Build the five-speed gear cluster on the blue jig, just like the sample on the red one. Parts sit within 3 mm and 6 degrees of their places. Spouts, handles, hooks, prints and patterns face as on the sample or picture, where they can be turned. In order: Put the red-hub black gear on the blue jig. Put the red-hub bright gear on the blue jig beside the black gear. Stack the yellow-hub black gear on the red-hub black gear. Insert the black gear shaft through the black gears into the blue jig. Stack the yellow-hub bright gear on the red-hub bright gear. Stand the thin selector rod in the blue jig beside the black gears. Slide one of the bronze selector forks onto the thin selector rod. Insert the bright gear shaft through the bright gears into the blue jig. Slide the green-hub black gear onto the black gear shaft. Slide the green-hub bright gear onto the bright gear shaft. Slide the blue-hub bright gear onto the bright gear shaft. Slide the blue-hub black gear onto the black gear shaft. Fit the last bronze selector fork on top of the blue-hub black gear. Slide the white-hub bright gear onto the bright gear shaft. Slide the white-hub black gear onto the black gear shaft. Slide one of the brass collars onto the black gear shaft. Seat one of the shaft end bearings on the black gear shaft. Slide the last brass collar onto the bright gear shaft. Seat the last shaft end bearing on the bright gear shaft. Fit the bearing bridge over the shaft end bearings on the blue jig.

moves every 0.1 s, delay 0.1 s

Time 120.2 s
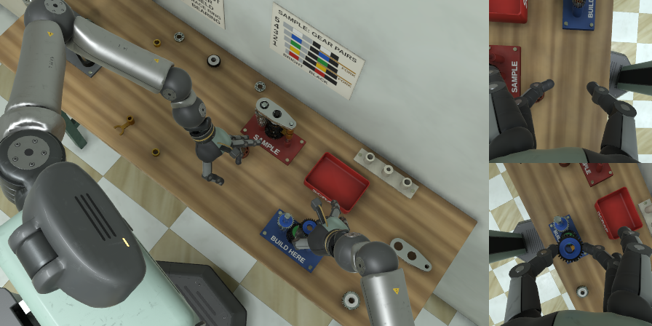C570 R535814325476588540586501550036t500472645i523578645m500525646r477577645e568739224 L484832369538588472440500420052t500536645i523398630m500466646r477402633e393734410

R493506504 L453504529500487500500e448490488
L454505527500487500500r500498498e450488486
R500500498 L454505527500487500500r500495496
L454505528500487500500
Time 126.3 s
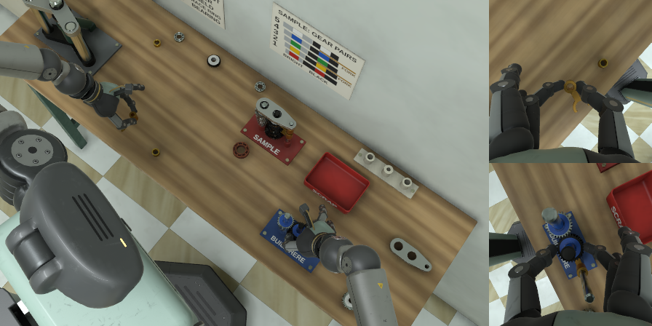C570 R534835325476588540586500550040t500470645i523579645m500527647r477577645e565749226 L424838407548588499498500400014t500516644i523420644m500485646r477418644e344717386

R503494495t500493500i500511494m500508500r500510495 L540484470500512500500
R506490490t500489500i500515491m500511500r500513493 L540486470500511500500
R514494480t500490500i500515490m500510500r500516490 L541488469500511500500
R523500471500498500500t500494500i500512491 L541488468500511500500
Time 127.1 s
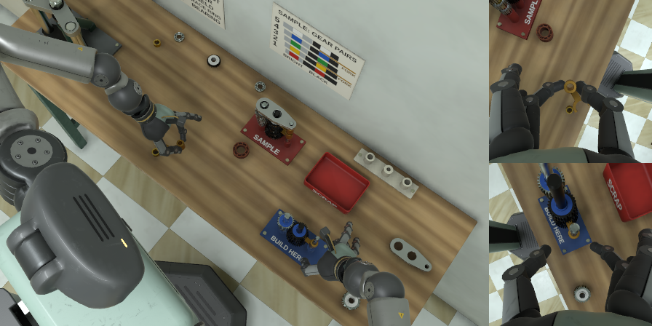C570 R547835310474588539584501554063t500459645i523600631m500539646r477598632e564744212 L460827381544588484464500407014t500516644i523420644m500485646r477419644e362726400

R532515463501496499500r500502498 L541488470500511500500
R530517464500496500500 L540489469499511500500
R527519466500496500500r500502498 L540489469500511500500
R523521472500496500500 L540489470500511500500
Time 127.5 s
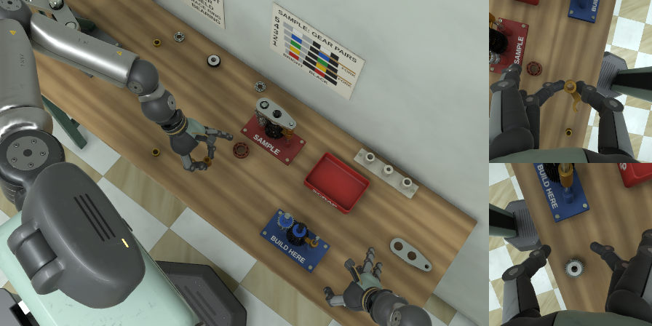C570 R563843292472588538580500559063t500459645i523602629m500540646r477599632e561741203 L480821366540588475447500415014t500516644i523420644m500485646r477419644e389730410

R515521481500496500500r500504496 L541488469500511500500e560501508
R507517491500496500500 L541488469500511500500
R502508497r500503497 L540488471500511500500
R499502499 L540488470500511500500
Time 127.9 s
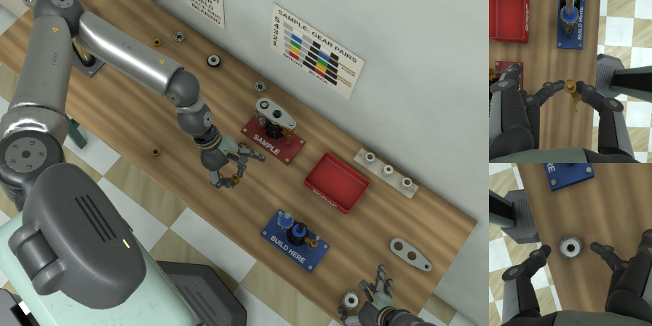C570 R568851285469588536577501564063t500459645i523602629m500540646r477600632e561743204 L496817354536589470436500424014t500516644i523420644m500485646r477419644e408731412

L539488470500511500500e557497491
L540489469500511500500e557494487
L540489470500511499500e554495483
L541489469500511499500e553496479
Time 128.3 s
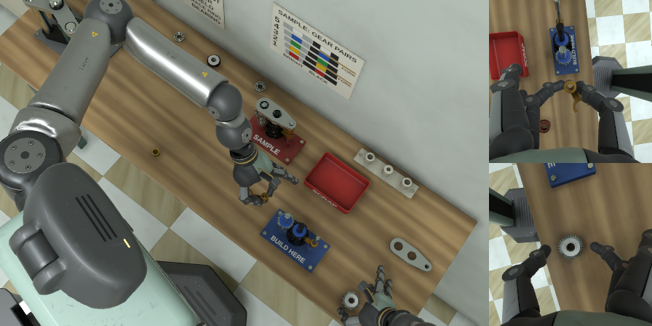C570 R568852285469588536577501564063t500459645i523602629m500540646r477600631e561743205 L514813341529589464424499435014t500516644i523420644m500485646r477419644e433730408

L541490470500511500500e553494475
L540492470500511500500
L537496472500511499500
L533501475500511499500
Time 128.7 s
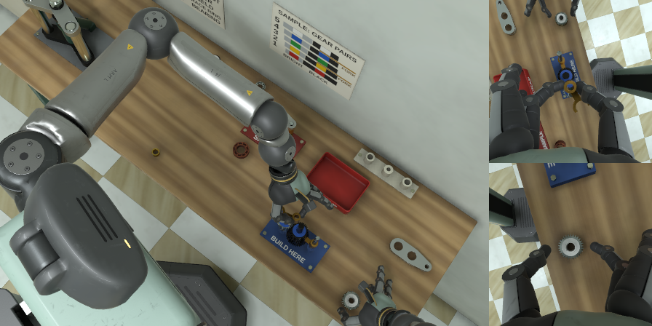C570 R568852285469588536577501564063t500459645i523602629m500540646r477600631e561743205 L532809328523589460414499449014t500516644i523420644m500485646r477419644e456728398

L523506482500511499500
L512510490500510499500
L504507497500506500500
hold
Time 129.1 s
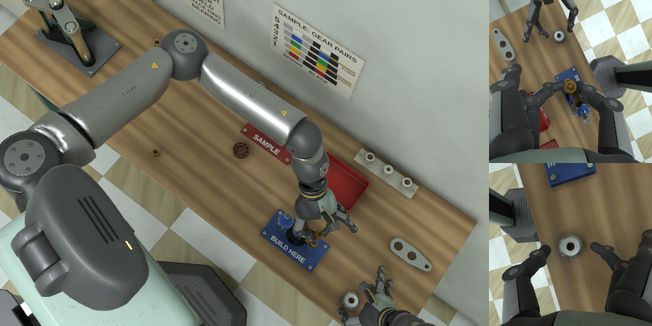C570 R569852284469588536577501564063t500459645i523602629m500540646r477600631e561743205 L543812319516589456406500465014t500516644i523420644m500485646r477419644e469728387

hold
hold
hold
hold
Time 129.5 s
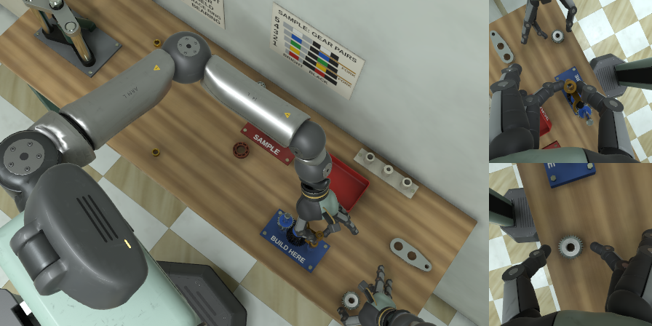C570 R568852285469588536577500564063t500459645i523602629m500540646r477600631e561743205 L543812319515589456406499466014t500516644i523420644m500485646r477419644e469728387

L498499500
R498499501 L497499501
hold
hold
hold
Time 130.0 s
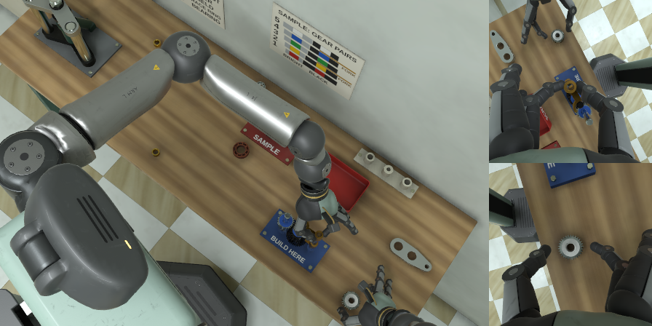C570 R568852285469588536577501564063t500459645i523602629m500540646r477600631e561743205 L543812319515589456406500466014t500516644i523420644m500485646r477419644e469728387

L499501500501501500500
L500503499501502500500
L499505499
L498507500e503501497
L498508501
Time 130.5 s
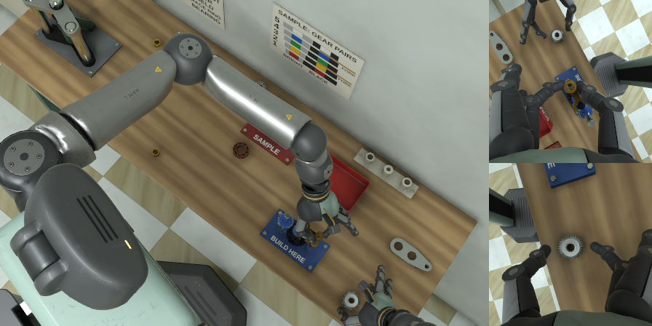C570 R568852285469588536577501564063t500459645i523602629m500540646r477600631e561743205 L543814319514589457405500468014t500516644i523420644m500485646r477419644e470729386

L498506501
L498503500
hold
hold
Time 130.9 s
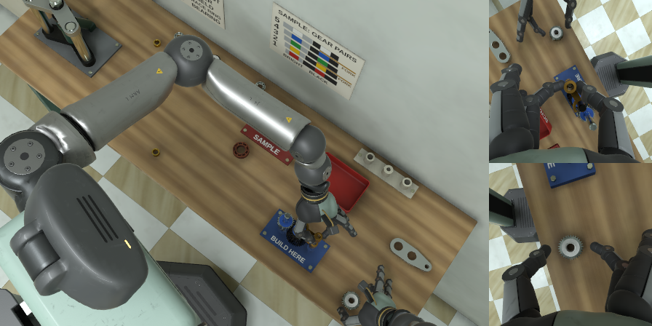C570 R568852285469588536577501564063t500459645i523602629m500540646r477600631e561743205 L543817319514589457405500468014t500516644i523420644m500485646r477419644e470730386

hold
R499504500500499499500t500503500m500497500r500502498 L498507501
R499509500t500505500m500495500 L498515501
R498511500 L497520501
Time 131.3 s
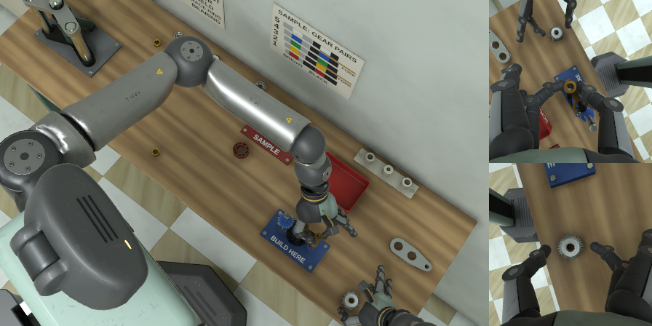C570 R568852285469588536576500564063t500459645i523602629m500539646r477600631e561744205 L543818319515589457405500468014t500516644i523420644m500485646r477419644e470730386

R498509500t500505500m500495500r500503497 L498520501
R499506500t500505500m500495500 L497517500
R499503500t500505500m500495500 L498510500
R498501500t500505500m500495500 L498505500
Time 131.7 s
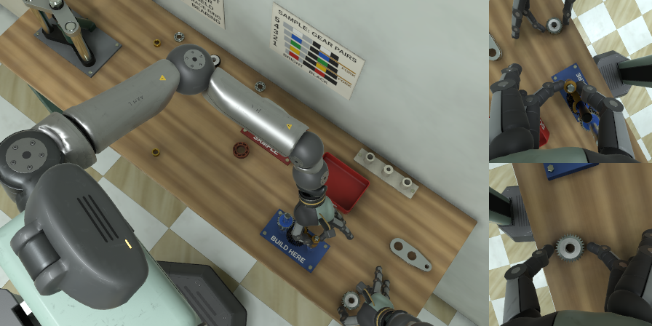C570 R569857285469588536576500565050t500465645i523602629m500533646r477599632e561746207 L543827320514589457405500468014t500516644i523420644m500485646r477419644e470736384

R498500500t500505500m500495500
Rt500505500m500495500
Rt500505500m500495500
Rt500502500m500501500
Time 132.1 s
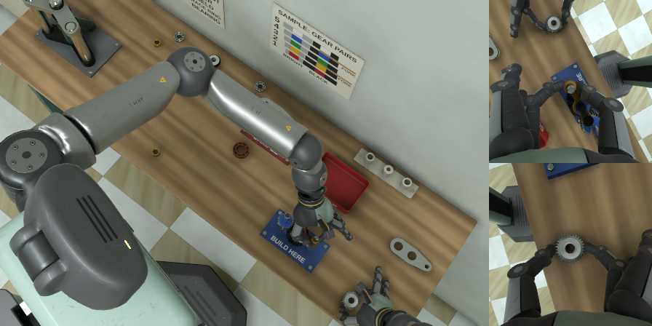C570 R568857285469588536576500565042t500469645i523602629m500528647r477599632e561746207 L543828320515589457405500468014t500516644i523420644m500485646r477419644e470737384

Rt500506499i500498501m500491498r500503498
Rt500512497i500494505m500482495r500499500
R499499501t500517495i500494505m500475491r500496503
R499494500t500517495i500494505m500477492r500494505
R499487500t500516496i500494505m500480494r500494505
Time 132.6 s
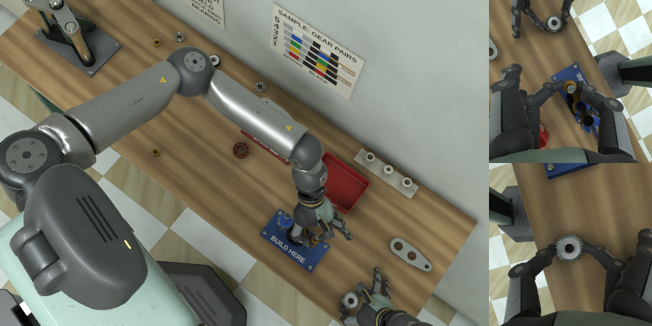C570 R568857285469588536576500565038t500470645i523598633m500526646r477598633e561746207 L543828320515589457405500468014t500516644i523420644m500485646r477419644e470737384

R499481500t500510498i500493505m500487497r500493505
R499480500t500508498i500493504m500489497r500494504
R498486500i500493504r500494504
R499494500t500509498i500493504m500485496r500494504e503496503
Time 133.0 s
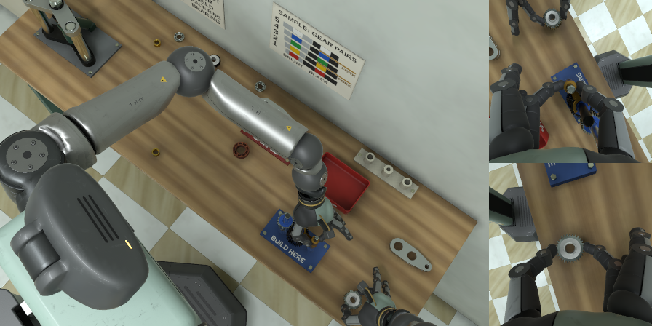C570 R568851285470588536576500565039t500471645i523590639m500527647r477590639e561743204 L543828320515589457405500468014t500516644i523420644m500485646r477419644e470737384

Rt500511498i500493504m500482495
Rt500513497i500493504m500480494r500498501
Rt500515496i500494503m500477492 Lt500489495i500501500m500517493r500501500
R498498500t500517495m500475491 Lt500496498m500506498
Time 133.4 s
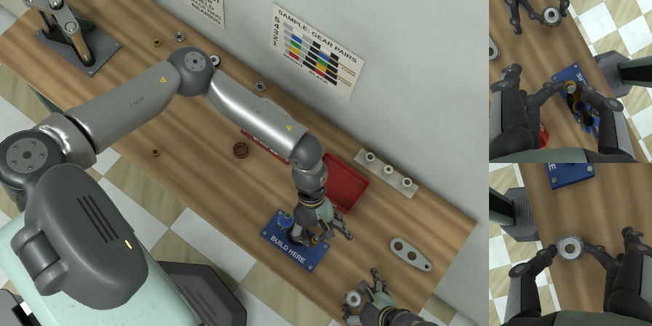C570 R569850285469588536576500565038t500471645i523581644m500526647r477585642e562742204 L543828320514589457405500468014t500516644i523420644m500485646r477419644e470737384

R498497500i500497501r500498501 L498500500t500501500i500499500m500499500r500499500
R498496500 Li500499500r500499500
R498494501 Lt500501500
R498489502 Lt500501500m500500499
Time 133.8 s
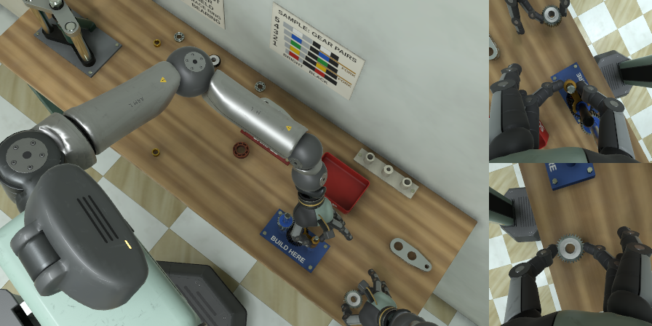C570 R568849285470588536576500565038t500471645i523578645m500526647r477584643e562742204 L543828320515589457405500468017t500517645i523419644m500482646r477418644e470737384

R496482503 L499498500t500503500m500498500
R490471509 L498490500t500508500i500493496m500493500r500493496
R484462515 L497480501t500511500i500488493m500490500r500488493e501488503
R478460522 L495470506500494500500t500512500i500487492m500488500r500485490e494482511
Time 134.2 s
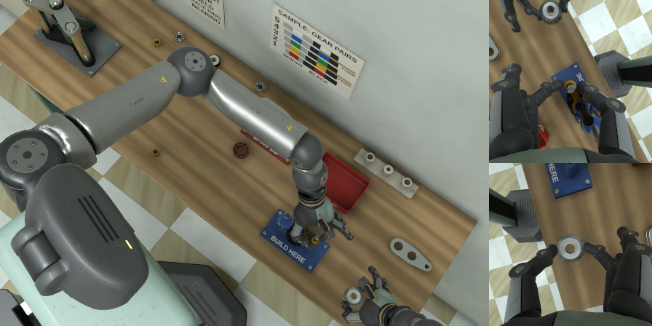C570 R567842287470588536576500565038t500471645i523577645m500526647r477583643e562739202 L543827320514589457405500468023t500520645i523418644m500480646r477417643e470736384

R474462528 L492464512500488500500t500513500i500489492m500488500r500487490
R470465532 L484467522500486500500t500511500i500491493m500490500
R469469533 L476475530500486500500t500508500i500491493r500493494
R468472534 L467486534499485500500
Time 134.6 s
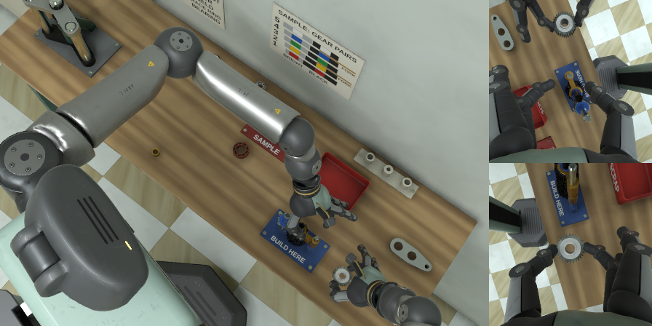C570 R555824300470588536576500565038t500471645i523577645m500526647r477583643e564736206 L538812327522589460412500452052t500535645i523403634m500465646r477404635e459729396

R467473534e510498529 L462496535499485500500r500494495e453500529
R467474535 L459504532500485500500e451504525
R467476535 L456508530500485500500r500496496e449506521
R466480535 L455511528500485500500r500498498e447506518
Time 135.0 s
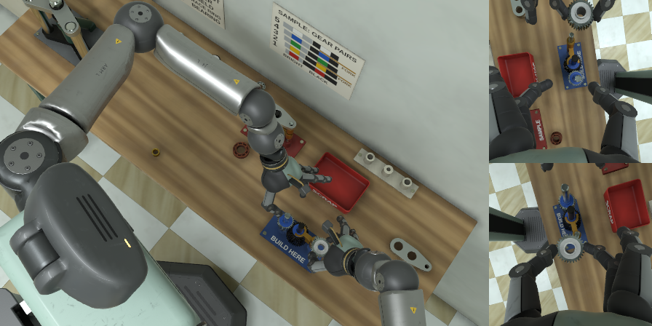C570 R541813316469588536576500565038t500471645i523577645m500526647r477583643e568735219 L522811342531589466426500433057t500538645i523398630m500464646r477399631e437730407

R467486535 L456512528500485500500e445505515
R471497531 L455513528500485500500r500497497e444507510
R478508523 L457511529500485500500e444504506
R486516513 L457512529500485500500e442502503
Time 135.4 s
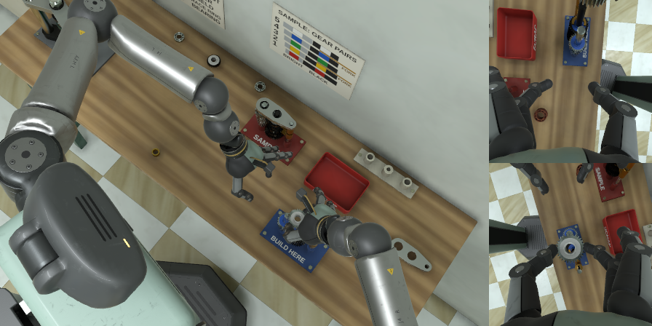C570 R529809329469588536576500565038t500471645i523577645m500526647r477583643e569737232 L506816353537589473440500420057t500538645i523398630m500464646r477400631e419732411

R493517505 L459513530500485500500e444500499
R498510500 L462513533500485500500e449498495
L467512536500486500500
R500500499 L471513540500486500500
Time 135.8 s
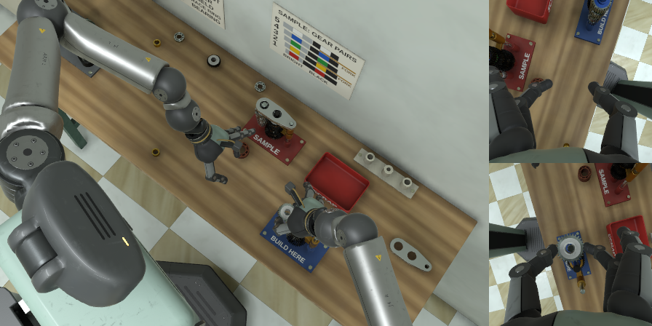C570 R525815332469588536576501565038t500471645i523577645m500526647r477583643e568741237 L488822367543589482461500408057t500538645i523398630m500464646r477399631e394732411

L476514544500485500500
L483513546501485500500
L489513548501485500500
L495512548500485500500
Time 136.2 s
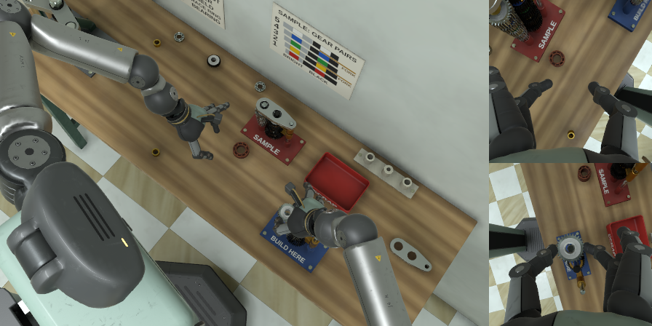C570 R525816333469588536576500565038t500471645i523577645m500526647r477583643e568741237 L477829389546588493485500401057t500538645i523398630m500464646r477399631e377731407

L499512548500485499500
L502512549501485499500e508500503
L504511549501485500500e512503504
L505509548501485500500e511511502
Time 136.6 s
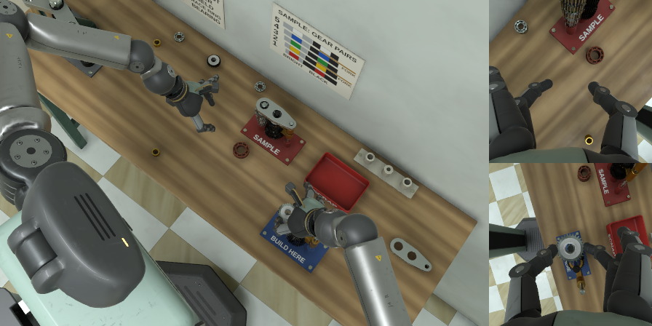C570 R525816333469588536576500565038t500471645i523577645m500526647r477583643e568741237 L477834412547588503507500400057t500538645i523398630m500464646r477399631e379731407

L504511547500485500500e509521499
L505511548500485500500e510528497
L503512548501485500500e511528496
L501512548501485500500e514525497
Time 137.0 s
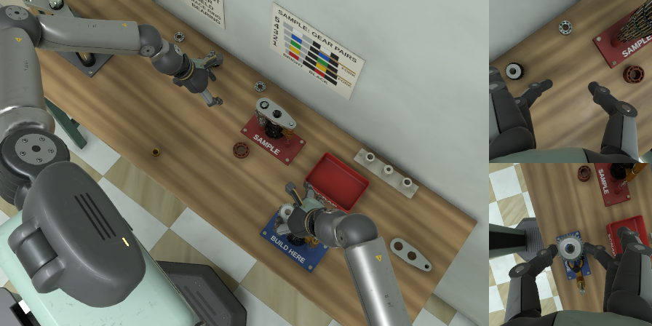C570 R525816333469588536576500565038t500471645i523577645m500526647r477583643e568741236 L480839433545588513529499404057t500538645i523398630m500463646r477399631e383741406

L498512548501485500500e517522498
L495513544501485500500e516520497
L492513541501484500500e515519496
L492511530501484500500e512522494
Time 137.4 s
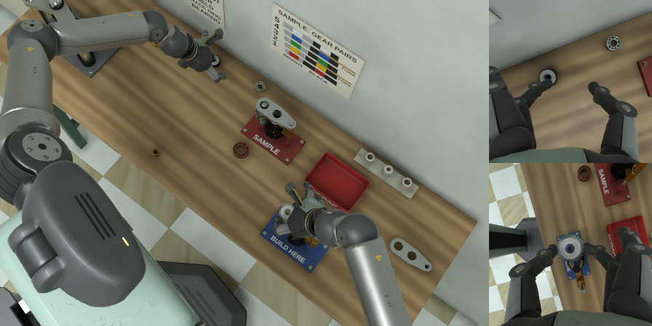C570 R525816333469588536576500565038t500471645i523577645m500526647r477583643e568741236 L479845452542588522548499412057t500538645i523398630m500463646r477399631e387748405

L494509519501485500500e508523492
R500498498 L496506507501491500500e504516493
L498501501501497500500
hold
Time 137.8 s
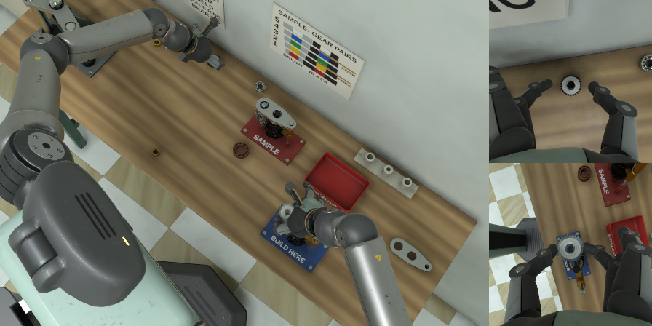C570 R525816333469588536576500565038t500471645i523577645m500526647r477583643e568741236 L476850462537588530564499423057t500538645i523398630m500463646r477399631e390756402

hold
hold
Rm500474490r500498501
L501498498
R500499498 L501497498
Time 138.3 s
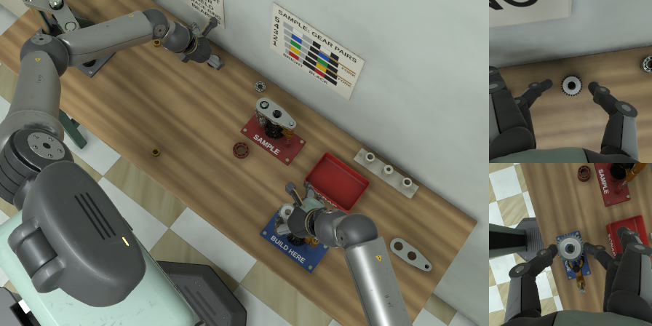C570 R525816333469588536576500565038t500471645i523577645m500526647r477582644e568741236 L476850462536588530564500423057t500538645i523398630m500463646r477399631e390756402

hold
hold
hold
R500503498 L500504498t500497500m500503500r500498498
R500507498 L499510497t500495500m500505500
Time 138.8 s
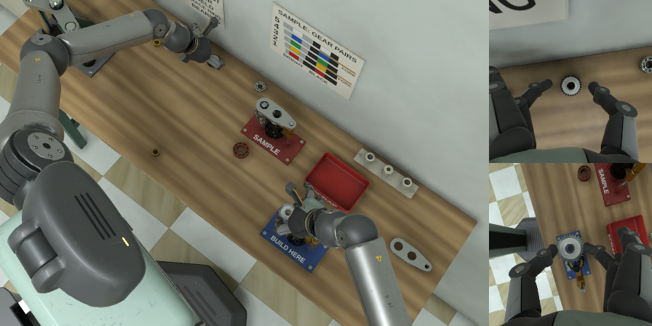C570 R525816332469588536576500565038t500471645i523577645m500526647r477582644e568741236 L476849462537588530564500423057t500538645i523398630m500463646r477399631e390756402

R500509498 L499511497e505512495
R499510498 L499509498t500495500m500505500e504512494
R499513498 L499507498t500495500m500504500e505510495
R499515499 L500504499t500495500m500504500e504507496
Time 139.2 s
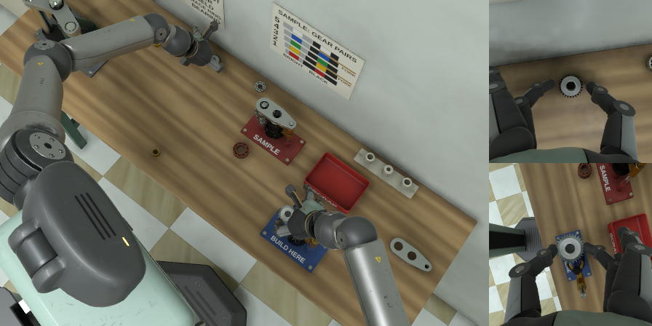C570 R525820332469588536576501565038t500471645i523577645m500526647r477582644e568743236 L476854462537588530564500423048t500534645i523398630m500468646r477400632e391760401

R500518499 L500501499t500495500m500504500
R500520498 Lt500495500m500504500
R500515499500501500500 Lt500495500m500504500
R499510499 Lt500495500m500504500
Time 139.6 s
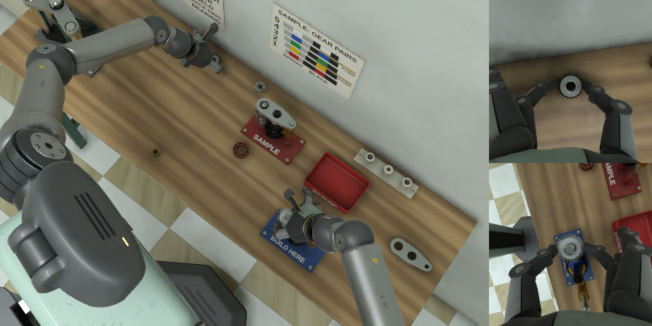C570 R526828332469588536576501565038t500471645i523577645m500526647r477582644e566747236 L476855462537588530564500423038t500529645i523398630m500473646r477400632e392762400

R500504499 Lt500498500m500501500
Lt500495498m500507498r500498498
Lt500490497i500503503m500515496r500501501
L500498499t500486495i500507506m500522492r500504503
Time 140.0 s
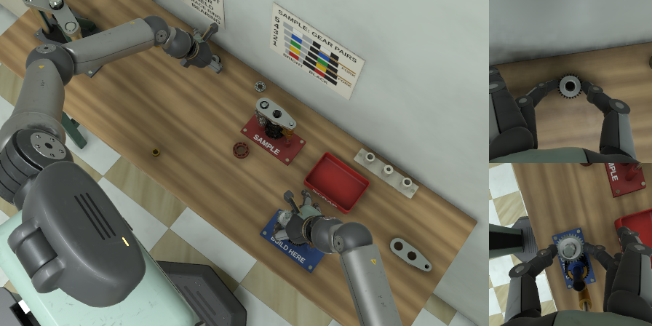C570 R525831332469588536577501564038t500471645i523577645m500526647r477582644e566748236 L476855462537588530564500423035t500527645i523398630m500474646r477400632e392761400

L500493498i500507506m500521493r500506505
L500487498t500485496i500507506m500521493r500507505
L499481499i500507505m500522493r500507505e496501499
L500479499t500485495i500506504m500522492e496503497
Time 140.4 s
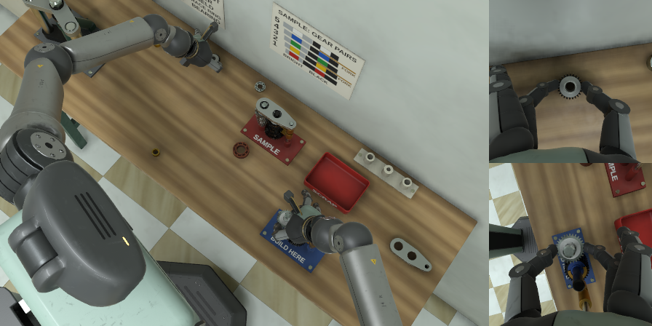C570 R525831332469588536577501564038t500471645i523577645m500526647r477582644e566748236 L476852462536588530564500423032t500525644i523406636m500476646r477407637e390761400

L499487499t500485495i500505503m500524491r500505503
L500494499i500505503r500504503
L500498499i500505503r500504502
Li500505503
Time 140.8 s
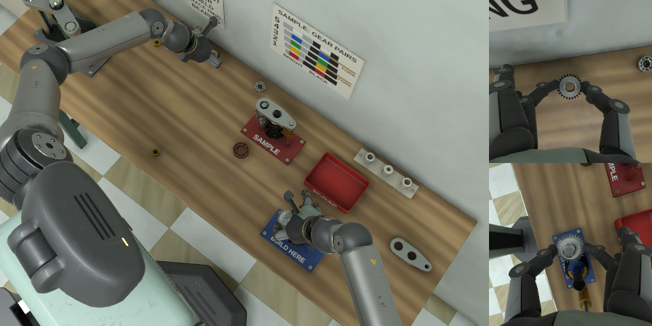C570 R525831332469588536577501564038t500471645i523577645m500526647r477582644e566748236 L476848462537588530564500423032t500525645i523413641m500476646r477413641e389761399

Rt500512497m500480494 L500498497i500504502r500501500
R500500498t500504499m500493498 L502493491500506500500r500503501e499502499
Rt500499500m500501500 L505487483500513500500i500502501r500504502e495502498
L508484471500516500500i500503501r500505502
